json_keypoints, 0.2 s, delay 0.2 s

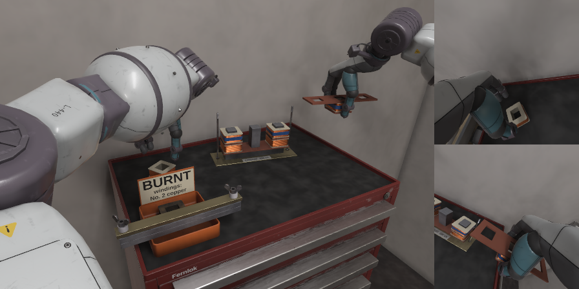R 948 -258 158, 3 0 -100, 100 -1 3, 51, tips 21 25 153, 30 96 155, 6 97 155. L 959 257 84, 1 2 -100, -72 -69 -2, 70, tips 22 -13 153, 30 -103 155, 6 -103 155. Camera 235 292 455, 86 -23 -45, -25 -97 0
{"right": {"points": [944.6, -257.6, 278.3, 913.2, -257.3, 157.2, 983.7, -258.2, 159.4], "thumb": [21.4, 25.3, 153.1], "index": [29.6, 95.9, 154.5], "middle": [5.6, 96.6, 154.5]}, "left": {"points": [957.7, 255.6, 203.7, 926.8, 226.3, 82.8, 991.7, 288.5, 84.6], "thumb": [21.5, -12.9, 153.4], "index": [29.6, -103.3, 154.7], "middle": [5.7, -103.2, 154.5]}}

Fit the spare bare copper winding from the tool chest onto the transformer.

{"right": {"points": [943.4, -257.8, 280.2, 919.4, -257.6, 159.3, 975.3, -258.3, 161.2], "thumb": [23.1, 44.3, 149.1], "index": [30.0, 84.8, 153.4], "middle": [5.8, 90.5, 153.2]}, "left": {"points": [955.8, 256.2, 198.7, 925.8, 226.5, 77.7, 990.6, 288.8, 79.8], "thumb": [21.6, -13.0, 153.4], "index": [29.5, -103.1, 154.7], "middle": [5.7, -103.0, 154.5]}}
